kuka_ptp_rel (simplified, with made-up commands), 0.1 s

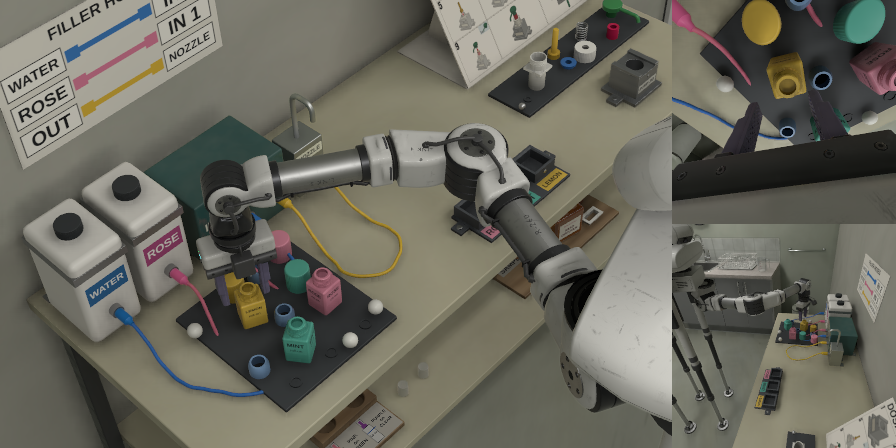R joints 41 99 -91 83 -81 90 -99, 822 8 99, 0 0 -100, -63 -78 0, 55. Torso joints 631. Base. Camera 32 884 1426, 40 -58 -72, -86 -51 -7

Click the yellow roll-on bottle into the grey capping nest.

PTP_REL {A1 0.08, A2 -0.94, A3 -0.77, A4 0.05, A5 -0.83, A6 -0.89, A7 -0.39}
